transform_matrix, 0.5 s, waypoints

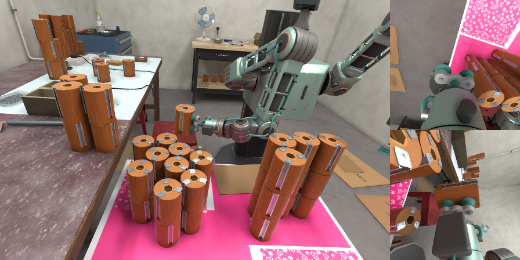R 315 -450 237, -47 -87 -16, -8 -14 99, 0. L 586 73 323, 0 0 -100, 0 -100 0, 40. Camera 998 -495 611, -86 7 -51, 4 100 7
right matrix: 0.877 -0.076 -0.474 0.315 -0.480 -0.142 -0.866 -0.450 -0.002 0.987 -0.161 0.237; gripper: 0.000
left matrix: 1.000 -0.001 0.000 0.586 -0.001 -1.000 -0.001 0.073 0.000 0.001 -1.000 0.323; gripper: 0.040

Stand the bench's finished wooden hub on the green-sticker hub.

right matrix: 0.874 -0.080 -0.479 0.324 -0.485 -0.150 -0.861 -0.406 -0.003 0.985 -0.170 0.185
left matrix: 1.000 -0.001 0.000 0.586 -0.001 -1.000 0.000 0.073 0.000 0.000 -1.000 0.323
